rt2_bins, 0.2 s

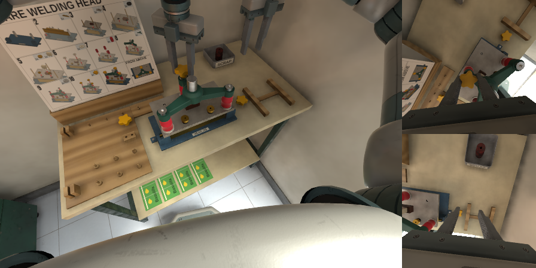R 674 -318 189, 0 0 -100, 26 -97 0, 56. L 597 -50 186, 0 0 -100, -57 -82 0, 47. Base. Camera 124 -15 549, 51 -10 -85, -20 -98 0

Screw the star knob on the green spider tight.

0 128 128 128 128 128 128 143 128 128 128 128 128 43 181 128 128 128
